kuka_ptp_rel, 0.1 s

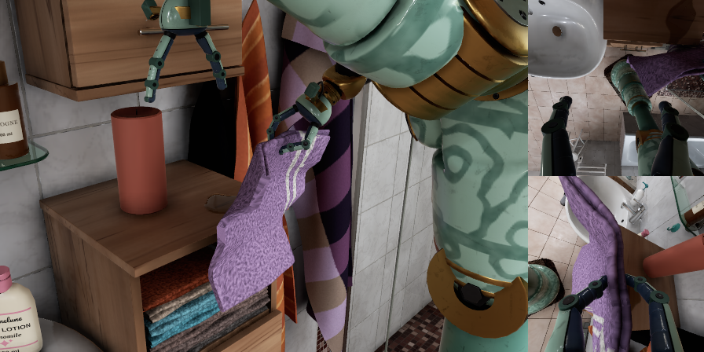R joints 64 50 -79 128 62 -44 58, 337 1 369, 28 70 -65, 84 15 53, 10, tips 0 -11 96, 0 11 97. L joints 140 55 -127 123 -65 82 -34, 308 184 482, 0 0 -100, 0 -100 0, 83, tips 0 50 96, 0 -49 97. Torso joints 661. Camera -135 513 592, 65 -66 -37, -71 -70 1

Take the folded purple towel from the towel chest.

R: PTP_REL {A1 -0.02, A2 0.03, A3 0.02, A4 0.10, A5 -0.08, A6 -0.03, A7 0.08}
R: GRIP(0.0)
L: PTP_REL {A1 0.06, A2 0.05, A3 0.01, A4 0.10, A5 0.00, A6 0.02, A7 0.06}
